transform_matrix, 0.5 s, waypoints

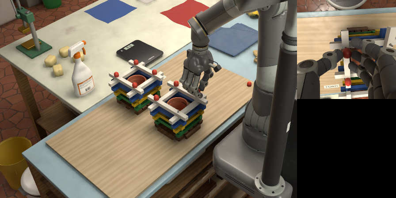R 414 -79 208, 1 7 -100, 11 99 7, 16, tips 0 -19 175, 30 17 177, 0 20 178, -30 16 177. Base. Camera -416 905 1244, 58 -50 -64, -70 -71 -9
matrix: -0.994 0.109 0.005 0.414 0.109 0.991 0.071 -0.079 0.002 0.071 -0.997 0.208; gripper: 0.016; thumb: 0.000 -0.019 0.175; index: 0.030 0.017 0.177; middle: 0.000 0.020 0.178; ring: -0.030 0.016 0.177
base: 0.000 0.000 0.000

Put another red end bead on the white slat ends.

matrix: -0.994 0.107 0.009 0.413 0.108 0.992 0.065 -0.080 -0.002 0.065 -0.998 0.197; gripper: 0.002; thumb: 0.000 -0.016 0.174; middle: 0.000 0.012 0.175
